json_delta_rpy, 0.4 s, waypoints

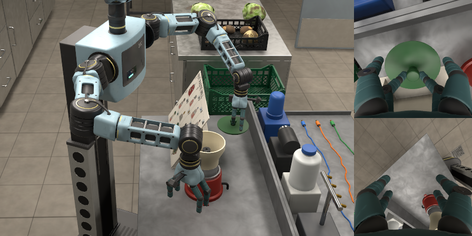R 496 -428 319, 0 0 -100, -96 27 0, 90, tips 18 -53 131, 19 53 131, -19 53 131, -19 -53 131. L 480 302 156, 1 0 -100, 18 -98 0, 112, tips 19 66 131, 19 -66 131, -19 -20 134, -19 20 134. Base. Camera 813 -1420 1292, -29 79 -55, 93 36 2

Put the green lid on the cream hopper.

{"right": {"position": {"x": -0.1, "y": 0.0, "z": 0.2}, "thumb": {"thumb_x": 0.0, "thumb_y": 0.2, "thumb_z": 0.0}, "index": {"index_x": 0.0, "index_y": 0.1, "index_z": -0.1}, "middle": {"middle_x": 0.0, "middle_y": 0.1, "middle_z": -0.1}, "ring": {"ring_x": 0.0, "ring_y": -0.8, "ring_z": 0.4}}, "left": {"position": {"x": 21.1, "y": -92.2, "z": 80.0}, "rotation": {"roll": -0.4, "pitch": 0.6, "yaw": 0.5}, "thumb": {"thumb_x": 0.0, "thumb_y": 0.2, "thumb_z": -0.1}, "index": {"index_x": 0.0, "index_y": -0.1, "index_z": -0.2}, "middle": {"middle_x": 0.0, "middle_y": 17.6, "middle_z": -6.0}, "ring": {"ring_x": 0.0, "ring_y": -16.7, "ring_z": -5.3}}}
